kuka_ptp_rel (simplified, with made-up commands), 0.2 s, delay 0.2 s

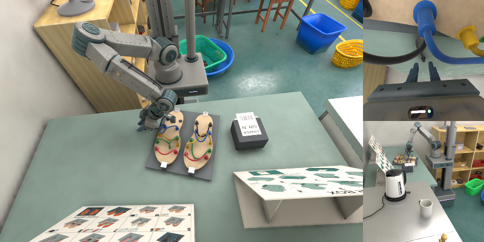R joints -123 -55 -107 133 -87 96 -18, 417 -146 836, -3 -67 -74, 100 -5 1, 26. Torso joints 428. Camera 884 64 1516, -57 -2 -82, 8 99 -8

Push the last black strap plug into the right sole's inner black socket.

PTP_REL {A1 -0.53, A2 -0.39, A3 -0.92, A4 0.18, A5 -0.97, A6 0.10, A7 0.24}
